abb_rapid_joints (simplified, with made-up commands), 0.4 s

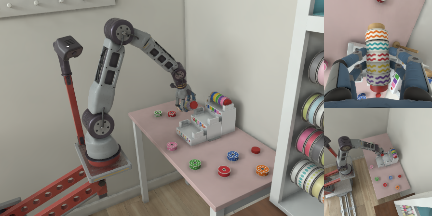R joints -3 17 119 22 26 -35, 826 69 163, 31 18 -93, 89 29 36, 47, tips 19 -32 146, 18 31 146, -18 32 146, -18 -31 146. Torso joints 366. Base. Camera 84 -1174 856, 38 81 -44, 89 -45 -6
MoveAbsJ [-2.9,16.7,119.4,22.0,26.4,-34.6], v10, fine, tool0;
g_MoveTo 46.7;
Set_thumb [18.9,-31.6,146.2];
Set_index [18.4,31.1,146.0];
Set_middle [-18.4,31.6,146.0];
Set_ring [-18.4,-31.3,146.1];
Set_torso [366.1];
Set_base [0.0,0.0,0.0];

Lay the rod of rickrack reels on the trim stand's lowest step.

MoveAbsJ [13.0,17.9,126.2,60.5,32.8,-75.7], v400, fine, tool0;
g_MoveTo 32.1;
Set_thumb [18.6,-14.7,141.6];
Set_index [18.4,7.0,138.8];
Set_middle [-18.4,6.9,138.8];
Set_ring [-18.4,-6.8,139.0];
